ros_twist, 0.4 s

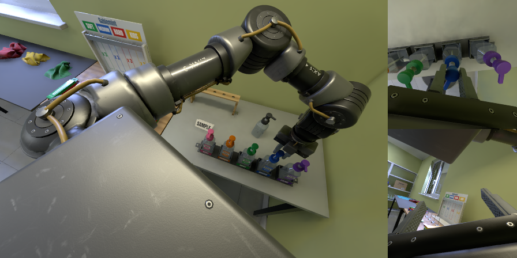R 155 173 263, 14 85 50, 78 -41 47, 110. L 507 -39 180, 0 0 -100, 1 -100 0, 25. Base. Head 43 56. Camera 102 48 707, 40 38 -83, 68 -73 0

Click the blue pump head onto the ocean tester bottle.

right_twist: {linear: {x: 0.000, y: 0.000, z: 0.000}, angular: {x: 0.00, y: 0.00, z: 0.00}}
right_gripper: {position: 0.110}
left_twist: {linear: {x: 0.000, y: 0.000, z: -0.009}, angular: {x: 0.00, y: 0.00, z: 0.03}}
left_gripper: {position: 0.014}
cmd_vel: {linear: {x: 0.000, y: 0.000}, angular: {z: 0.000}}
head: {pan: 0.00, tilt: 0.00}
